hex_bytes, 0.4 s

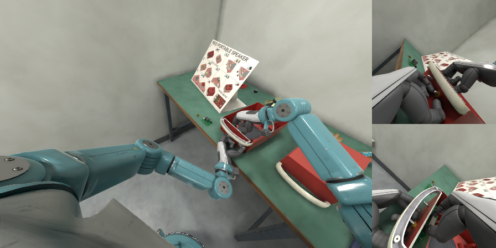R 236 429 366, 0 100 1, -53 -1 85, 8, tips 14 32 123, 15 66 125, 7 45 63. L 230 444 330, 86 -7 51, 51 0 -86, 10, tips 17 -29 106, 18 -65 108, 6 -44 75. Base. Head 29 46. Camera 479, 0 72 69, 100 0 0

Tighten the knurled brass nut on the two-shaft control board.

800800800800800800FFF80080080080080080080080080087380380F7BF86D6ECE57800800800800800800800800800800800800800800
